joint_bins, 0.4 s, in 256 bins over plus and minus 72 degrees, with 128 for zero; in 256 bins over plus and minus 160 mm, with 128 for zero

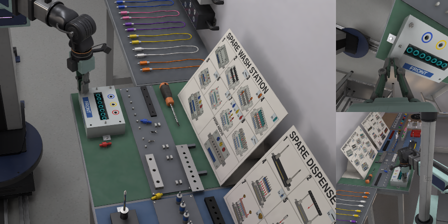R joints -43 85 40 40 0 -84 -74, 444 366 61, 0 1 -100, 89 45 0, 7. Torso joints 699. Base. Camera 1760 216 1137, -71 25 -66, 25 96 9

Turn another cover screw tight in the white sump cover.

128 128 127 127 128 129 212 0 128 128 128 128
